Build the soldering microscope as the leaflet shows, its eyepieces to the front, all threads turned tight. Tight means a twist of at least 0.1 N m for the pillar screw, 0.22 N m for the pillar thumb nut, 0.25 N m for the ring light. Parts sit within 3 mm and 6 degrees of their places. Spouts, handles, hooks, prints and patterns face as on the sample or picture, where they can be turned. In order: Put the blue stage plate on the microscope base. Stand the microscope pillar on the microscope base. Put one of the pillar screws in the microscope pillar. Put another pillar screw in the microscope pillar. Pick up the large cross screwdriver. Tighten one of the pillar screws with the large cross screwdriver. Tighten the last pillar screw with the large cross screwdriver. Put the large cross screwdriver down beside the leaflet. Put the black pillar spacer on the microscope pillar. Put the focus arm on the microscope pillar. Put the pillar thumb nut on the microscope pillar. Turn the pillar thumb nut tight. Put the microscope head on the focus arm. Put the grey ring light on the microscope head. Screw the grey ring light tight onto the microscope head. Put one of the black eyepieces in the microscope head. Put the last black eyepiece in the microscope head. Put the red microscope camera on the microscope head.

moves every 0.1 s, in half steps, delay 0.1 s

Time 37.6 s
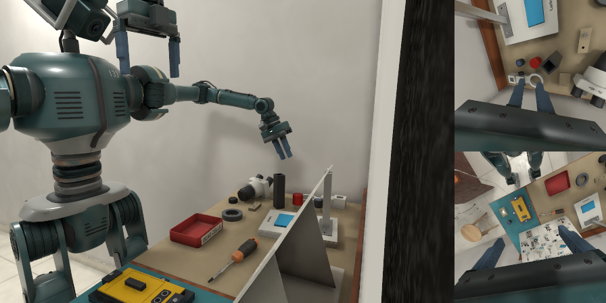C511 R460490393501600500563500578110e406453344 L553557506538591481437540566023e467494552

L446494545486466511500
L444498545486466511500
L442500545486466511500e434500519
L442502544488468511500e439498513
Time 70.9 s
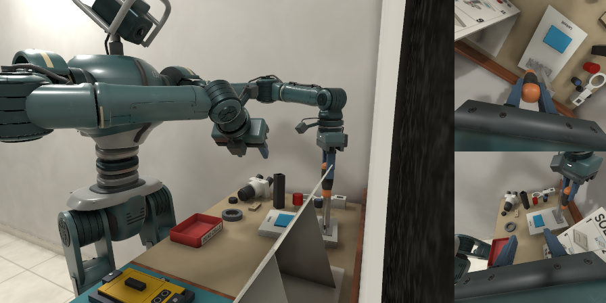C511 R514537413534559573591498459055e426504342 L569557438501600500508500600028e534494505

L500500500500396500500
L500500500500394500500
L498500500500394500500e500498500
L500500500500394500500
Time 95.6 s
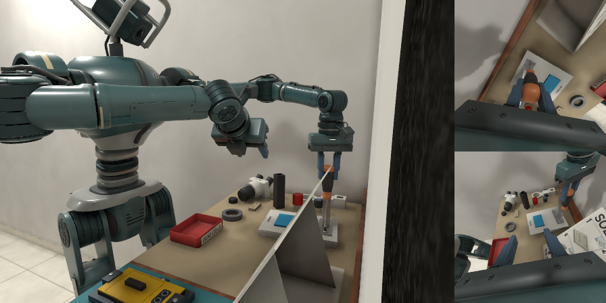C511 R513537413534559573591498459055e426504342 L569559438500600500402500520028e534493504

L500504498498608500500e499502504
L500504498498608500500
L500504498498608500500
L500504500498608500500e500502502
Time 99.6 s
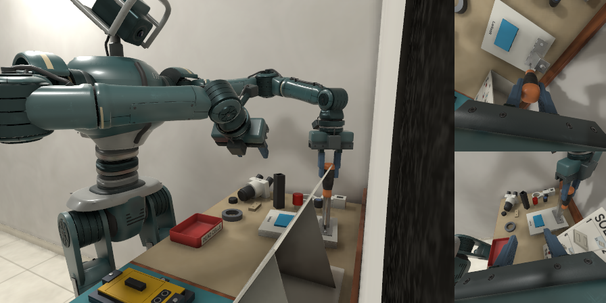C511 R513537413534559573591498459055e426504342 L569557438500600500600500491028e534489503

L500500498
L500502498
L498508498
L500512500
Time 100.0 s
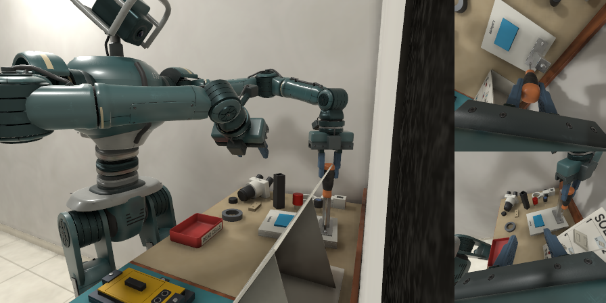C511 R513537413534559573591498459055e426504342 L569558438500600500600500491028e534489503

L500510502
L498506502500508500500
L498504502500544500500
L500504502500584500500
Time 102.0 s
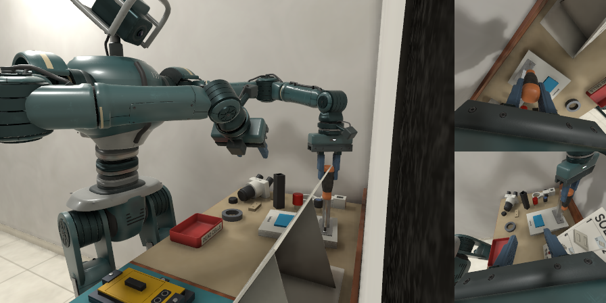C511 R513537413534559573591498459055e426504342 L569559438500600500401500511028e534493504

L502504498498606500500
L500504498498608500500e500500500
L500504498498608498500
L500504498498608500500
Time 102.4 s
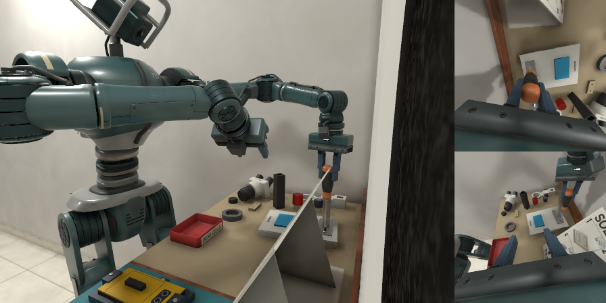C511 R513537413534559573591498459055e426504342 L569559438500600500437500578028e534493504

L500504498498606500500
L500504498498600500500e499500504
L498504500498564500500
hold
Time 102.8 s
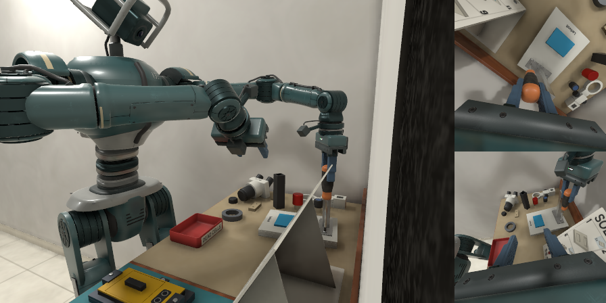C511 R513537413534559573591498459055e426504342 L569559438501600500505500600028e534494504

hold
hold
L500494498
L500484498500492502500
L500484498500456502500
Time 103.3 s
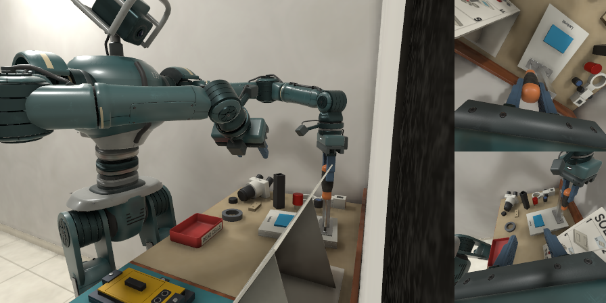C511 R514537413534559573591498459055e426504342 L569559438500600500509500600028e534494505

L500492500500418500500
L498500500500398500500e500496500
L500502500500392500500
L500500500500394500500
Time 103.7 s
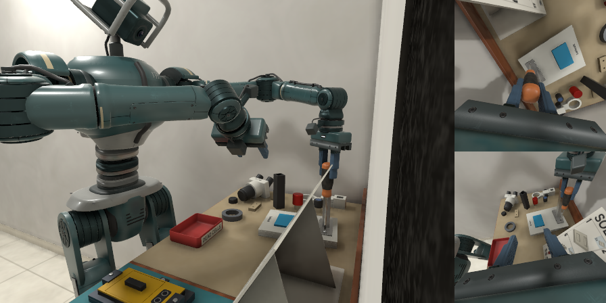C511 R513537413534559573591498459055e426504342 L569557438500600500451500587028e534493505

L500500500500394500500e498494502
L500500502500392500500
L500500500500394500500
L500502500500394500500
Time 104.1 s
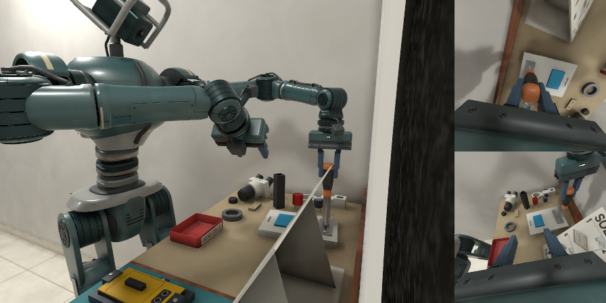C511 R513537413534559573591498459055e426504342 L569557438500600499404501528028e534492505

L500502500500392500500e501494496
L500500500500392500500
L500498500500392500500
L500500500500394502500
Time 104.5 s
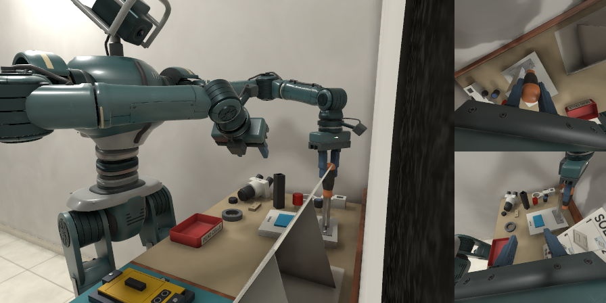C511 R513537413534559573591498459055e426504342 L569558438501600499412500452028e534492504

L500500500500394500500e500494498
L500500500500394500500
L498498500500394500500
L500498500500392500500e500492498
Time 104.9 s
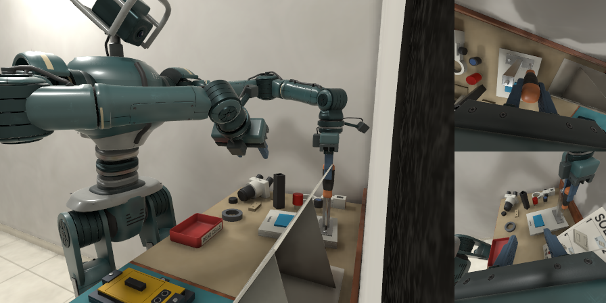C511 R513537413534559573591498459055e426504342 L569558438500600500473500404028e534491504

L500500500500394500500
L500500498500394500500
L500500500500394500500
L500498500500394500500e500492498
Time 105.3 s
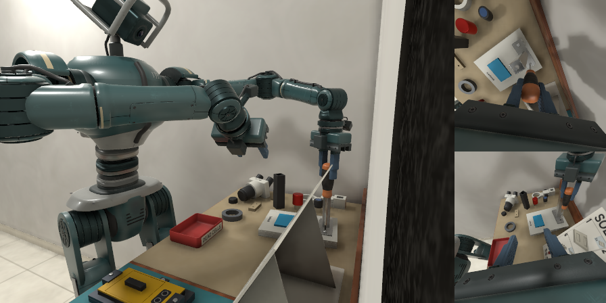C511 R513537413534559573591498459055e426504342 L569558438500600500548500412028e534491504

L500498500500392500500
L500500500500394500500
L500500500500402500500e500492498
L500500500500438500500
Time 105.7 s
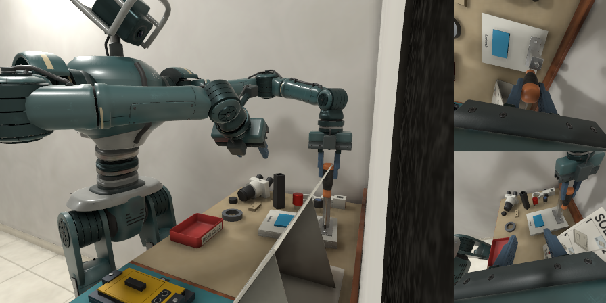C511 R513537413534559573591498459055e426504342 L569558438500600500596500472028e534490504

L500498500500476500500
hold
hold
L500500500
L500502498
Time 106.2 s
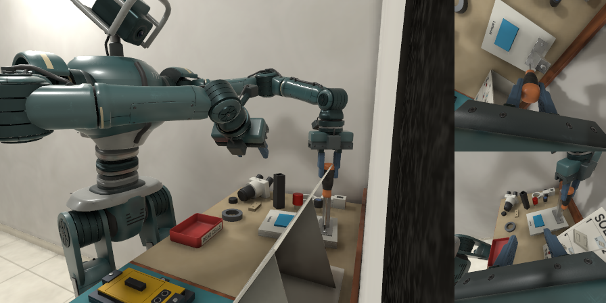C511 R513537413534559573591498459055e426504342 L569558438500600500600500491028e534489503

L500510498
L500516498
L502512502
L500508502500508500500
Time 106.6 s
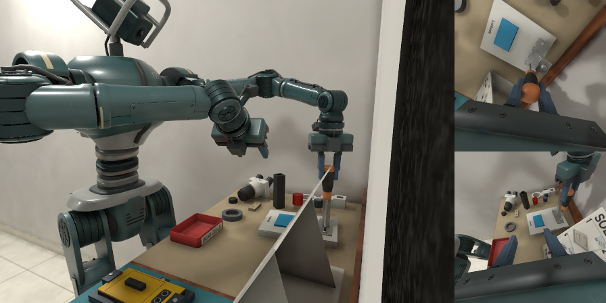C511 R513537413534559573591498459055e426504342 L569559438500600500600500491028e534489503

L501508504500544500500
L500508502500584500500
L500508502500604500500
L500508502500608498500e500502502
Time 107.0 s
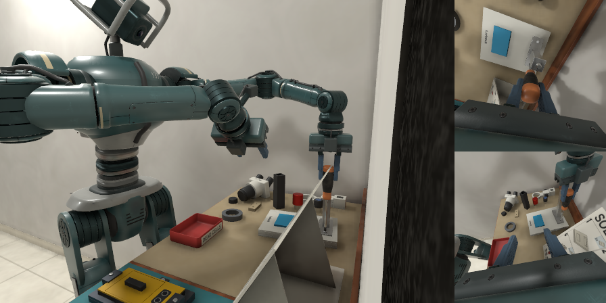C511 R513537413534559573591498459055e426504342 L569559438500600499592500461028e534490503

L500508502500608498500e500500502
L502508502500608500500e500502500
L502508502500608500500
L502508502500608498500
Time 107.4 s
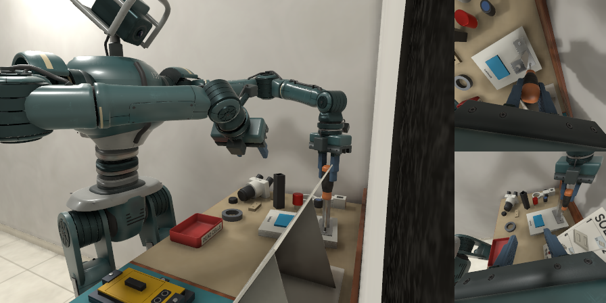C511 R513537413534559573591498459055e426504342 L569559438500600499538500407028e534491504

L502508502500610498500
L502508500500602498500
L502508500500566498500e500500500
L502508500500528498500
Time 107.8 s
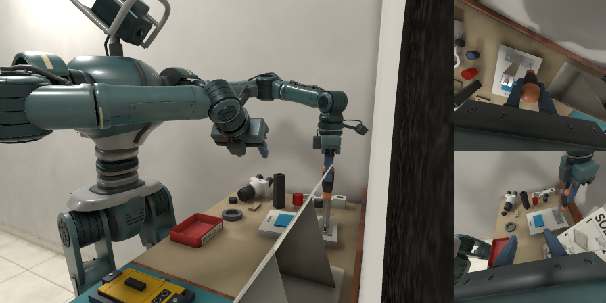C511 R513537413534559573591498459055e426504342 L569559438500600500464500407028e534492504

hold
hold
L502506500500498498500
L502504500500490498500
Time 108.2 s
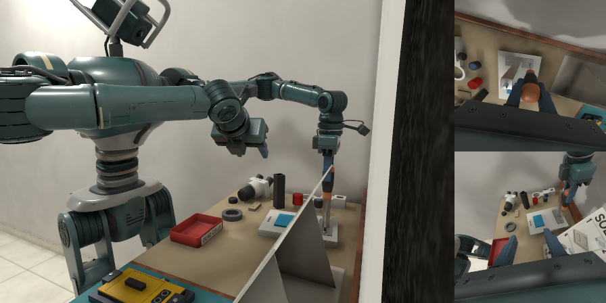C511 R513537413534559573591498459055e426504342 L569559438500600500455500411028e534492504

L502496500
L502488500500496498500
L502480500
L497478505
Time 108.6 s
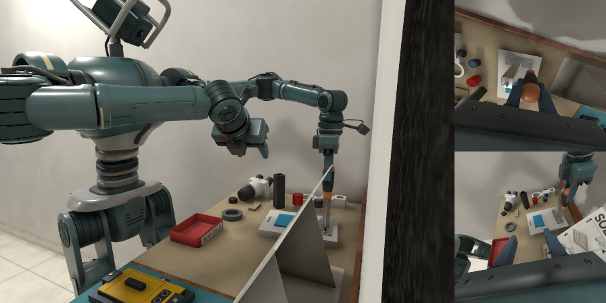C511 R514537413534559573591498459055e426504342 L569558438500600500459500409028e534491504

L484474520500498500500
L468474542500496502500
L455482565500494502500
L450492580500492502500e478494595
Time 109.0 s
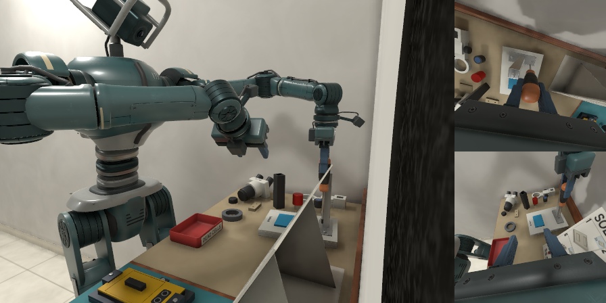C511 R514537412534559573591498459055e426504342 L566553442501600500460500408028e533489510

L478496587500490500500e475498585
L514496583500490500500e478502566
L557496545500490502500
L582498503500492502500
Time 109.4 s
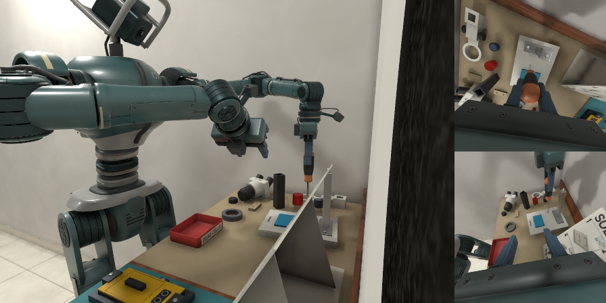C511 R513537413534559573591498459055e426504342 L562552460501600499467500406028e529489528

L576508482502494500500
L552518483502496498500
L527514490
hold
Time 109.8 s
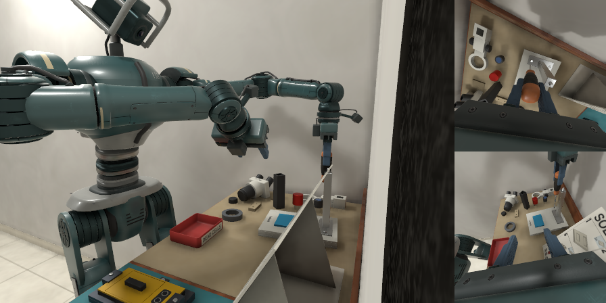C511 R514537412534559573591498459055e426504342 L576553459500600500471500404028e532490519

hold
hold
hold
L500510500
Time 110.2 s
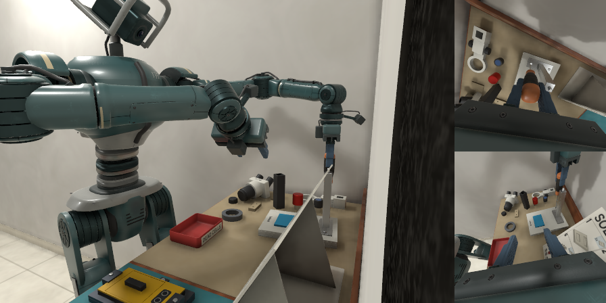C511 R513537413534559573591498459055e426504342 L577554459500600500471500404028e532490518

L502520500
L502522500500500502500
L500518500500506502500
L500516500500540500500
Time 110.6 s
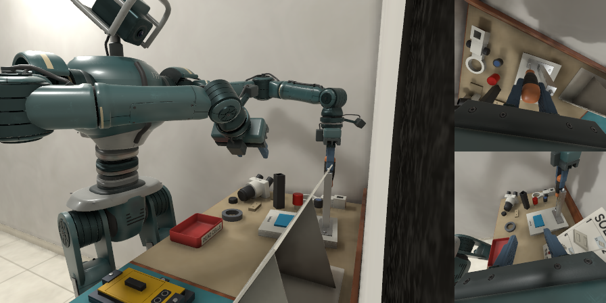C511 R513537413534559573591498459055e426504342 L577557458500600500471500404029e532491518

L502506500498576500500e500496498
L502506502498596500500
L500506502500600500500
L500506502500600500500
